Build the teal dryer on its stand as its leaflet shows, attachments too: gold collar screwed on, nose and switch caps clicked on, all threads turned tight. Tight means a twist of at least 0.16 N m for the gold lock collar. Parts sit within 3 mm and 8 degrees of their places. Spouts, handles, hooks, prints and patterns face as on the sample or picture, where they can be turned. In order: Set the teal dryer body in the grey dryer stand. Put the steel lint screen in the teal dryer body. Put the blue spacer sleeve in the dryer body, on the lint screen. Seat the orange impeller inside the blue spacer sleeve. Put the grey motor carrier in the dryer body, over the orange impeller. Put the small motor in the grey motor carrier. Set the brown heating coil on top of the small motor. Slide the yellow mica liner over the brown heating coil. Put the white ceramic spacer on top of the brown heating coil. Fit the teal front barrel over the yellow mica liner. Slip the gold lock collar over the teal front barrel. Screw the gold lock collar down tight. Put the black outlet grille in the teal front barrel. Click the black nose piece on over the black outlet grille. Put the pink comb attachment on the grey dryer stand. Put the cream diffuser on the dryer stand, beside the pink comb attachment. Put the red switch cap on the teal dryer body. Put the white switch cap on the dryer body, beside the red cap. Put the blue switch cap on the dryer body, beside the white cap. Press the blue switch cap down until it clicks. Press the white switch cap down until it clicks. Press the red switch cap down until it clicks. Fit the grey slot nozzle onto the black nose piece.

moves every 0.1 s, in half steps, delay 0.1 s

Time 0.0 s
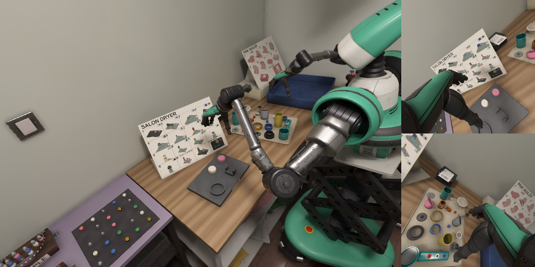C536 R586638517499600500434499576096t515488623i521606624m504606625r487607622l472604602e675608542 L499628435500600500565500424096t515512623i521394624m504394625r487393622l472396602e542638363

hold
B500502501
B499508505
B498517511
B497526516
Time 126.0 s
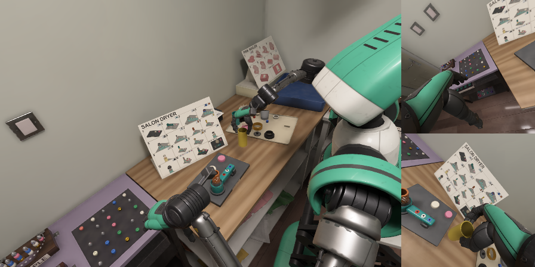C536 R520642440500600501417499555036t514521625i524572625m506572625r490542556l478542551e604600485 L461628325500600500586500448096t515512623i521394624m504394625r487393622l472396602e524638270

R429478416500496500500e395482453
R428476418e405480447
R428480418499498502500e410482438
R429484416499498502500e414488431
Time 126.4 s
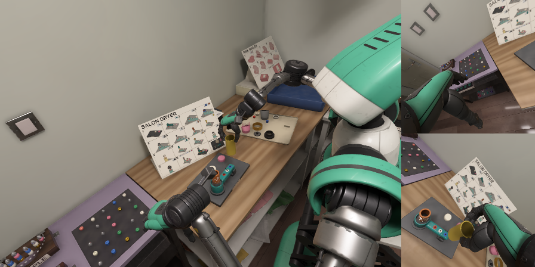C536 R507637425500600501416500554036t515521625i524572625m506572625r490542556l478542551e587597477 L461628325500600500586500448096t515512623i521394624m504394625r487393622l472396602e524638270

R430490419499496502500e425492430
R435500425499496502500e435496431
R449512441
R466524461
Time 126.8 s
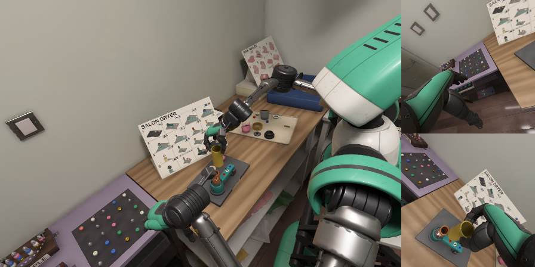C536 R491637406500600501415500552036t515521625i524572625m506572625r490542556l478542551e568595459 L461628325500600500586500448096t515512623i521394624m504394625r487393622l472396602e524639270

R483528480
R495526494
R499516502
hold
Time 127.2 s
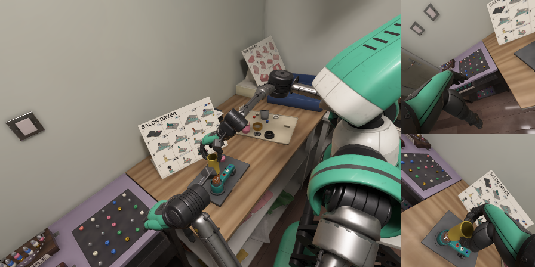C536 R488642404499600501415499552036t514521625i524572625m506572625r490542556l478542551e566598456 L461628325500600500586500448096t515512623i521394624m504394625r487393622l472396602e524639270

hold
hold
R502500499
R502504499
R502508501
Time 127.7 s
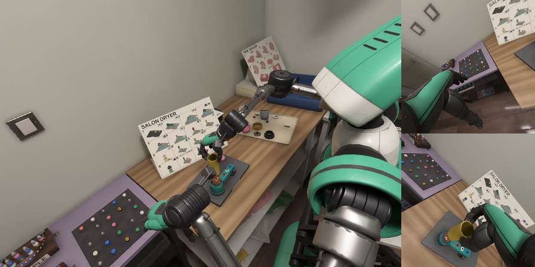C536 R488643404499600500415499552036t514521625i524572625m506572625r490542556l478542551e566598456 L461628325500600500586500448096t515512623i521394624m504394625r487393622l472396602e524639270

R502508501
R502508501
R500508500
R500506500
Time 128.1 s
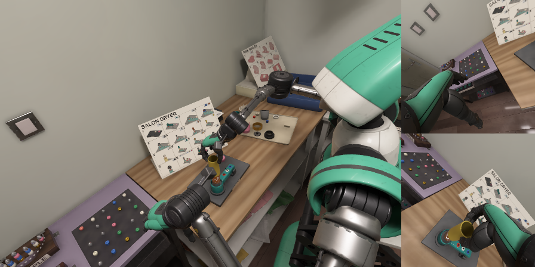C536 R489645404499600500415499552036t514521625i524572625m506572625r490542556l478542551e566599457 L461628325500600500586500448096t515512623i521394624m504394625r487393622l472396602e524639270

hold
hold
hold
R500510500
R500524500
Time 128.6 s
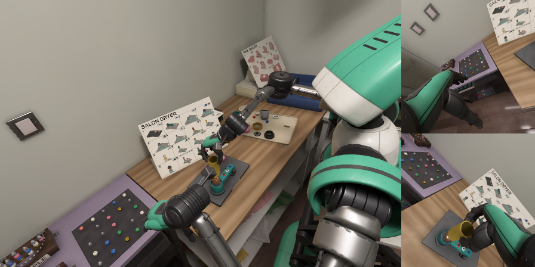C536 R488645404499600500415499552036t514521625i524572625m506572625r490542556l478542551e566599457 L461628325500600500586500448096t515512623i521394624m504394625r487393622l472396602e524639270

R501536498
R502540499
R502542499e498512499
R500542500
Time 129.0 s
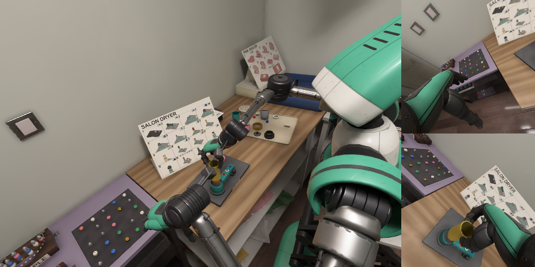C536 R489652404499600500415499552036t514521625i524572625m506572625r490542556l478542551e565603457 L461628325500600500586500448096t515512623i521394624m504394625r487393622l472396602e524639270

R500534500
R500526500t502513497r500501500
R500518500
R500514500
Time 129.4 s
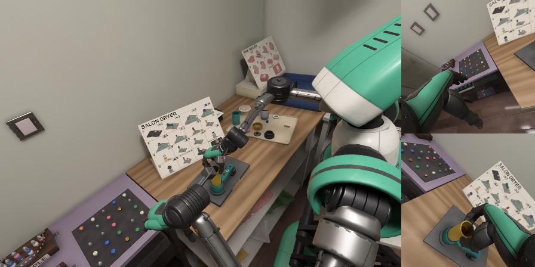C536 R488660404499600500415499552036t515521625i524572625m506572625r490542556l478542551e565606457 L461628325500600500586500448096t515512623i521394624m504394625r487393622l472396602e524639270

R502508501
hold
hold
hold
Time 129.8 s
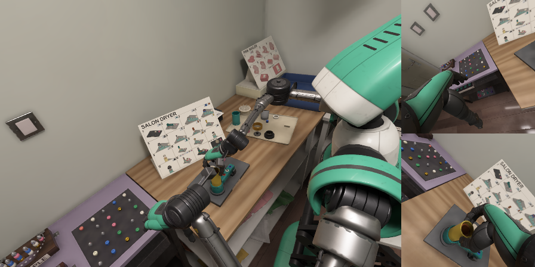C536 R489662404499600501415499552036t515521624i524572625m506572625r490543556l478542551e565606457 L461628325500600500586500448096t515512623i521394624m504394625r487393622l472396602e524639270

R500500500t500506499i500497500m500497499
R500502500t500500501i500499500m500499500
Rt500499500i500501500m500501500
R500498500t500499500i500502500m500502500
R500494500t500499499i500503500m500503500
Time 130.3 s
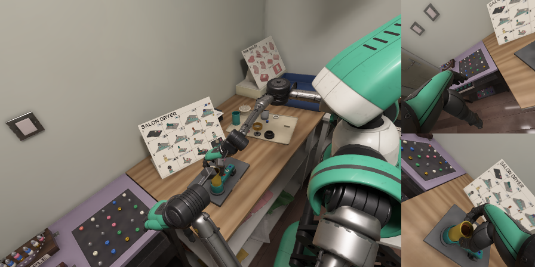C536 R488662404499600500415499552040t515519625i524573626m506573625r490543556l478542551e565607457 L461628325500600500586500448096t515512623i521394624m504394625r487393622l472396602e524639270

R500488500t500498500i500503500m500503500
R500476500t500494500i500506500m500507500r500499502l500499501
R500466500r500498506l501497503
R501464498r500499505l501498505
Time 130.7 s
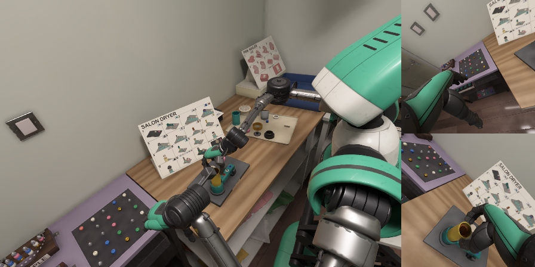C536 R488659404499600501415499552048t515515625i524578626m506578625r490542557l478541552e565606457 L461628325500600500586500448096t515512623i521394624m504394625r487393622l472396602e524639270

R501470498r500499503l500499503
R500484500r500500502l500500502
R500494500r500500502l500500502
Rr500500502
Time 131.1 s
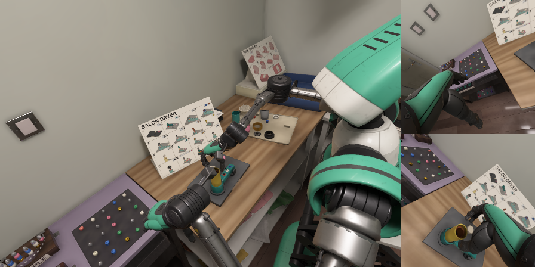C536 R488654404499600501415499552053t515513624i524580626m506581625r490541562l478539556e565603457 L461628325500600500586500448096t515512623i521394624m504394625r487393622l472396602e524639270

Rr500500502
Ri500501500r500500502l500500501
Rt500498501i499505501m500495498
Rt500490501i496513501m499482489r500499501
Rt500482500i494520500m499468471r500499501l501500501
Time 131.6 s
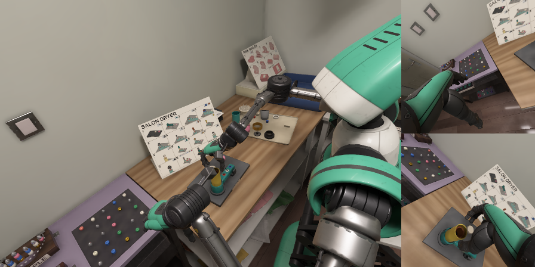C536 R488654404499600501415499552055t515510625i523586627m506574622r490541565l478539558e565603457 L461628325500600500586500448096t515512623i521394624m504394625r487393622l472396602e524639270

Rt500479498i494520497m500469458
Rt500484498i494512497m501483464l501500501
Rm501494478l500500501
hold
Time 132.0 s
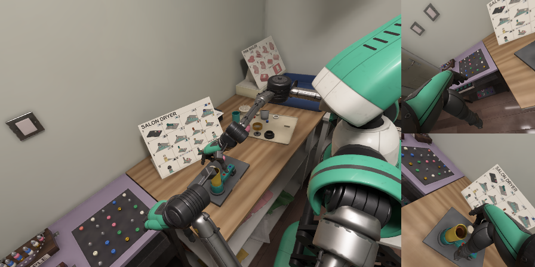C536 R488654403499600501415499552071t515488623i516604624m506545579r490540566l479539559e565603457 L461628325500600500586500448096t515512623i521394624m504394625r487393622l472396602e524639270

Rm500499496
R503500503t500506502i500497501
R509498513t500512502i500491502e509492511
R519498527500502500500t500515501i500488501e517494522
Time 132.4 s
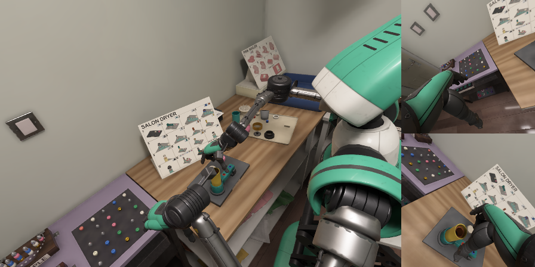C536 R489654405499600501415499552065t515492624i515602625m506544575r490540566l478539559e566603458 L461628325500600500586500448096t515512623i521394624m504394625r487393622l472396602e524638270

R536500548500504500500i500488500e535494544
R551506567500506500500i500490500
R560508580501506498500i500488500
R563510583501506498500t500487498i500487500
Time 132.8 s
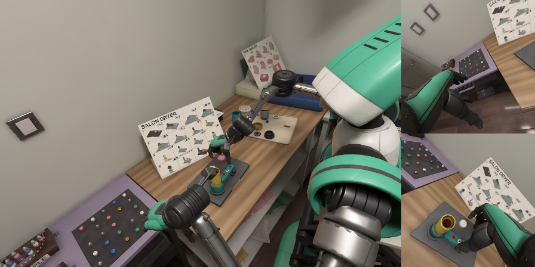C536 R499655418499600501417499555045t515505625i515586626m506544575r490540566l478539559e576603469 L461628325500600501586500448096t515512623i521394624m504394625r487393622l472396602e524639270

R564510586500506500500t500498500i500498500e580500561
R566510586500506500500t500509500i500496500m500500498r500500499l500500499
R566510586501506498500t500506499i500497500m500500499r500500501l501500500
R564512586499506498500t500507499
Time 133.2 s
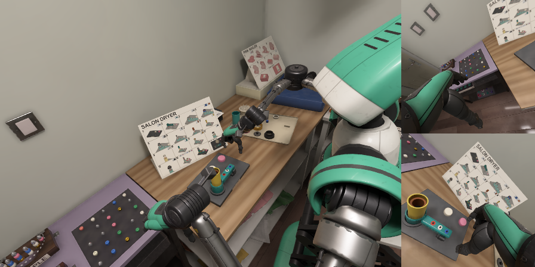C536 R513657437499600501419499559040t515507625i515579626m506544573r490540565l479539559e595604482 L461628325500600501586500448096t515512623i521394624m504394625r487393622l472396602e524638270

R564512586499508498500t500508500m500500501r500500501l500500501
R564510586501508498500t500501500i500498500e602504528
R564510586502506501500t500504500i500494499m500500499r500500498l500500499e605502518
R564510586500506500500t500501500i500500499m500500501r500500499l501500500e607506511
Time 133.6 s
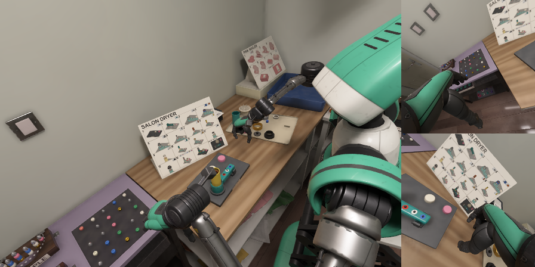C536 R527659455499600501422499563035t515510625i515575625m506544574r490540566l478539560e618606488 L461628325500600501586500448096t515512623i521394624m504394625r487393622l472396602e524638270

R564512586501508498500t500504500i500501500m500500501e607510504
R564510586501508498500t500505500m500500501r500500501e604510495
R564510586500506500500t500501500e600508486
R564510586500506500500t500504500i500496500m500500499r500500499l500500499
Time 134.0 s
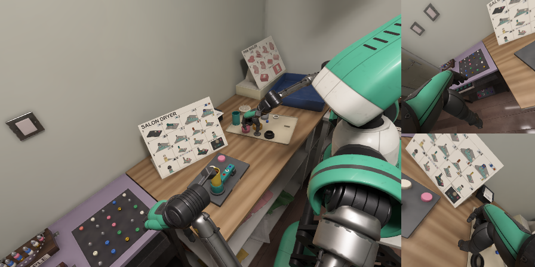C536 R541662474499600500426499567031t515514625i515577625m506544575r490540566l479539560e641608487 L461628325500600501586500448096t515512623i521394624m504394625r487393622l472396602e524639270

R564510586500506500500t500502500i500501500r500501500l499500500
R566510586501508498500t500504500i500497500
R566512588501508498500t500501500i500502500r500500501l500500501
R564512586500506500500
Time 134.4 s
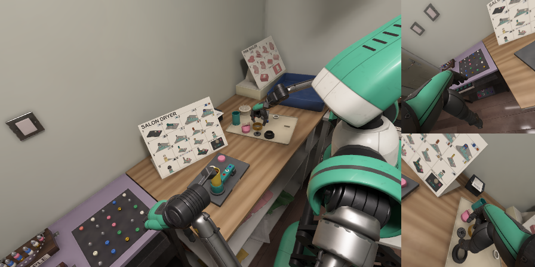C536 R554664490500600500429500570028t515517625i515575625m506544574r490541566l478539560e655610482 L461628325500600501586500448096t515512623i521394624m504394625r487393622l472396602e524639270

R564510586500506500500l501500500
R564510586502508501500
R564512586502508501500
R564512586500506500500
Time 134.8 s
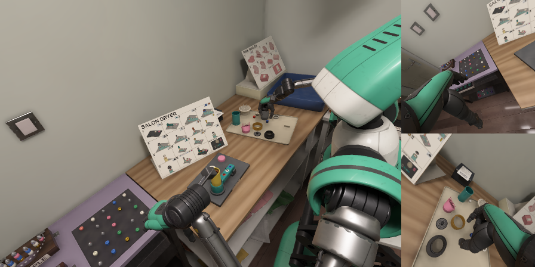C536 R570667511499600500433499574028t515517625i515577625m506544574r490540566l479539560e670611473 L461628325500600500586500448096t515512623i521394624m504394625r487393622l472396602e524639270

R564516586500506500500
R564520586500506500500
R562530581500508500500
R558538578500508500500
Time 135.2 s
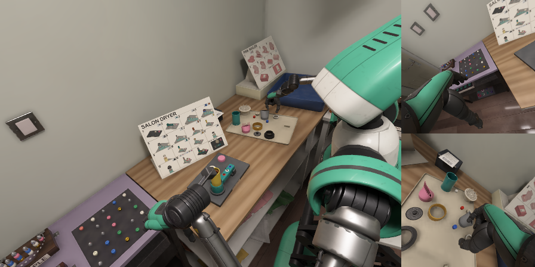C536 R582671528499600500436500577028t515517625i515577625m506544574r490540566l479539560e673611471 L461628325500600500586500448096t515512623i521394624m504394625r487393622l472396602e524639270

R547548560
R532552541502504501500
R517546522
R504532507
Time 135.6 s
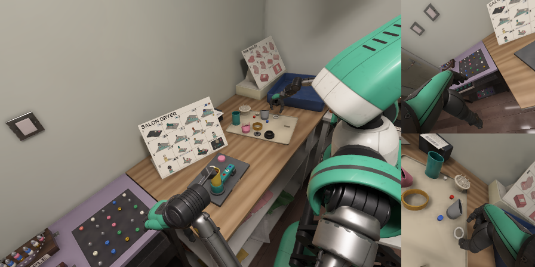C536 R591681539499600500439500579028t515517625i515577625m506544574r490540566l479539560e673610471 L461628325500600500586500448096t515512623i521394624m504394625r487393622l472396602e524639270

R500516500
Re502506501
hold
hold
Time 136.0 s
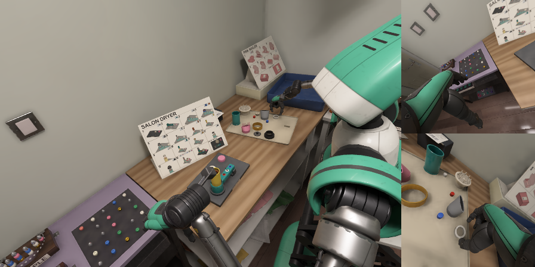C536 R591684540499600500439499579028t515517625i515577625m506544574r490540566l479539560e672611472 L461628325500600500586500448096t515512623i521394624m504394625r487393622l472396602e524639270

hold
R498508499
R501516498
R501522498
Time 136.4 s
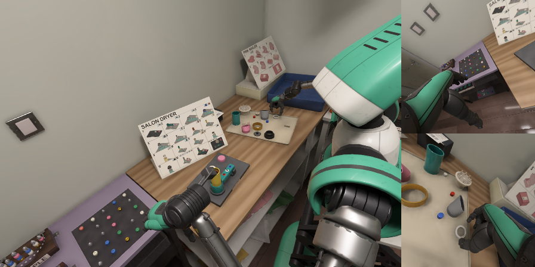C536 R591686539499600500439499579028t515517625i515577625m506544574r490540566l479539560e672611472 L461628325500600500586500448096t515512623i521394624m504394625r487393622l472396602e524639270

R500524500
R500522500
R500516500
R500508500
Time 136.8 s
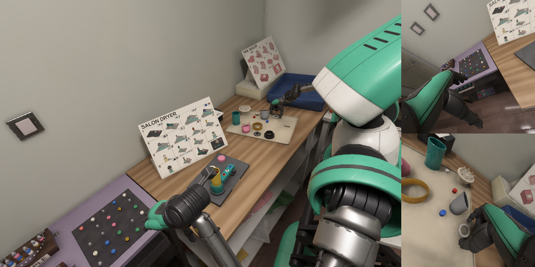C536 R591691539499600500439499579028t515517625i515577625m506544574r490540566l479539560e670611473 L461628325500600500586500448096t515512623i521394624m504394625r487393622l472396602e524639270

hold
hold
R501502498t500503500i500497500
Rt500505500i500495500
R502502501t500506500
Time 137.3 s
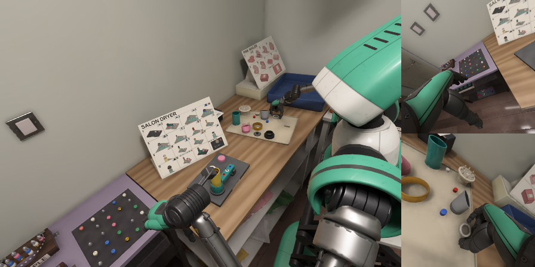C536 R591692539499600500439499579025t515519625i515575625m506544574r490540566l479539560e670611473 L461628325500600500586500448096t515512623i521394624m504394625r487393622l472396602e524639270

Rt500505500i500495500
R500500500t500505500i500495500m500500501
Rt500505500i500495500
Rt500502500i500499500
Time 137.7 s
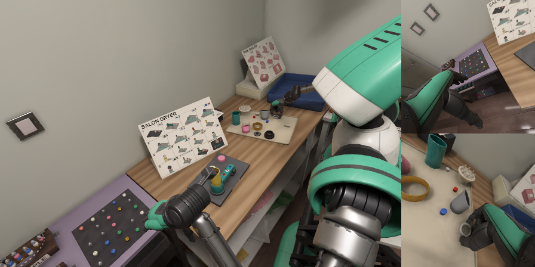C536 R591692539499600500439499579019t515523625i515571626m506543574r490540566l479539560e670611473 L461628325500600500586500448096t515512623i521394624m504394625r487393622l472396602e524639270

Rt500506499i500494499m500500499r500500498l500500499
Rt500508498i501491498m500500497r500500497l500500497
Rl501500497
Rt500510498i501489498m500500497r500500497
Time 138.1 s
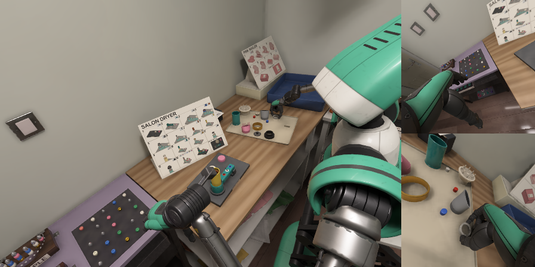C536 R591692539499600500439499579018t515524625i515570626m506543573r490540564l479539558e670611474 L461628325500600500586500448096t515512623i521394624m504394625r487393622l472396602e524639270

Ri501490498m500500497r500500497l501501497
Rm500500497
Rm500500497r500500497
R500496500m500500497r500500497l500500498
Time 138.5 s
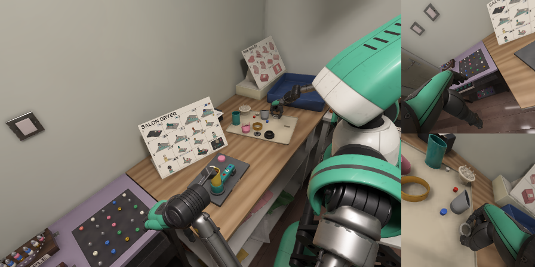C536 R591692539499600500439499579017t515524625i515570625m506543569r490540561l479540555e670611474 L461628325500600500586500448096t515512623i521394624m504394625r487393622l472396602e524639270

R500486500
R499472498t501510498m500500497r500501497l500500498
R496450493501498498500
R488430484
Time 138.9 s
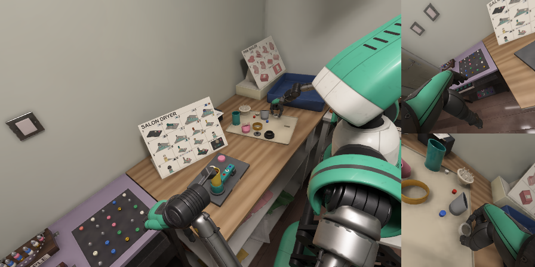C536 R591686539500600501439499579017t515524625i515570625m506544565r491541558l479540552e672611472 L461628325500600500586500448096t515512623i521394624m504394625r487393622l472396602e524639270

R473424465498496499500m500501498r499501499l500501499e516504488
R459426446
R449438433500496500500
R442454422500496500500m500501499r500501499l500501499
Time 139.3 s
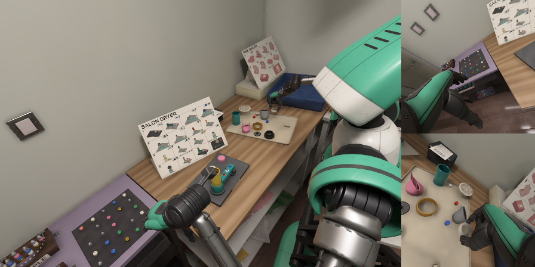C536 R585672530500600500437499578018t515524625i515570625m506544563r490541557l479541552e674611470 L461628325500600500586500448096t515512623i521394624m504394625r487393622l472396602e524638270

R435466416500496500500
R434474414498494499500
R434480412
R434482412500496500500
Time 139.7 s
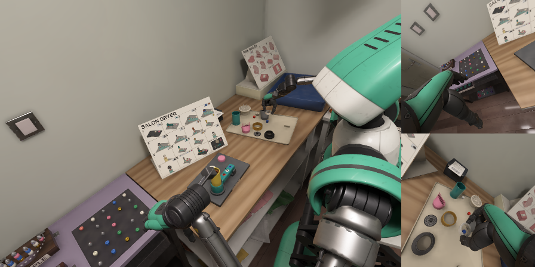C536 R571665512500600500434500575018t515524625i515570625m506545563r490542556l478542551e671610473 L461628325500600500586500448096t515512623i521394624m504394625r487393622l472396602e524638270

R434484412500496500500
R434484412500494500500
R434486412
R434484412498496499500
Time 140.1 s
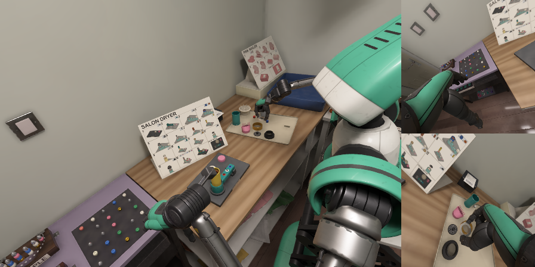C536 R556661493500600501432499573018t515524625i515570625m506545563r490542556l478542551e661609479 L461628325500600500586500448096t515512623i521394624m504394625r487393622l472396602e524638270

R434484412498494499500e415488533
R434484412
R434482412499496502500
R434484412499494502500
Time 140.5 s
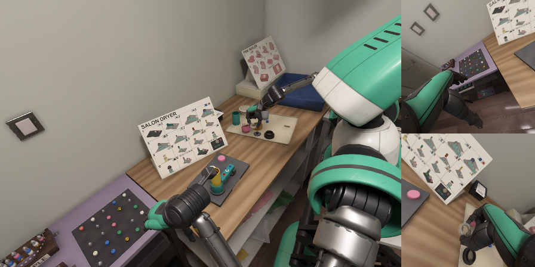C536 R540658471500600500430500571018t515524625i515570625m506545563r490542556l478542551e637606488 L461628325500600500586500448096t515512623i521394624m504394625r487393622l472396602e524638270

R434484412500494500500
R434486412498496499500
R434484412498496499500e386484485
R434484412500496500500e386480475
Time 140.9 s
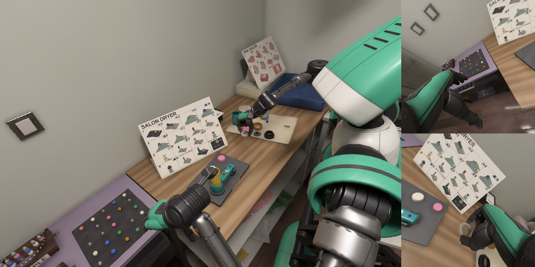C536 R527655455500600500427500569018t515524625i515570625m506545563r490542556l478542551e619605488 L461628325500600500586500448096t515512623i521394624m504394625r487393622l472396602e524638270

R434482412501496502500e391480466
R434484412499496502500
R434484412499494502500
R434486412500494500500
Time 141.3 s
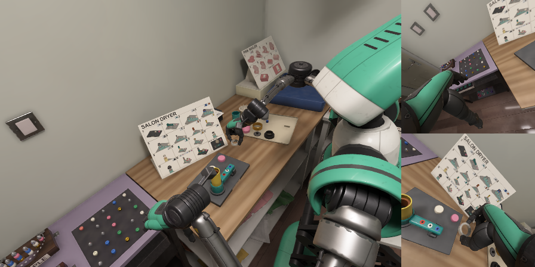C536 R513651435500600500425500566018t515524625i515570625m506545563r490542556l478542551e595601481 L461628325500600500586500448096t515512623i521394624m504394625r487393622l472396602e524638270

R434486412500496500500e412490437
R436490412499496502500e418490430
R436496412499496502500e427496429
R439506417499496502500e434506426
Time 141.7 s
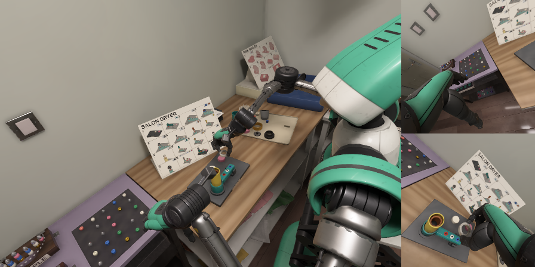C536 R498649416500600500423500564018t515524625i515570625m506545563r490542556l478542551e576599468 L461628325500600500586500448096t515512623i521394624m504394625r487393622l472396602e524638270

R452518436499496502500e453508440
R469528457
R485530479
R496528493
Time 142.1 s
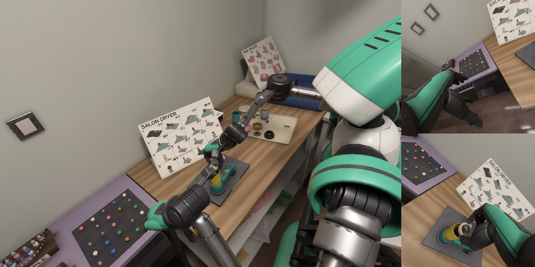C536 R489653404500600500422500562018t515524625i515570625m506545563r490542556l478542551e564601455 L461628325500600500586500448096t515512623i521394624m504394625r487393622l472396602e524638270

R500516500
hold
hold
hold
R500502500
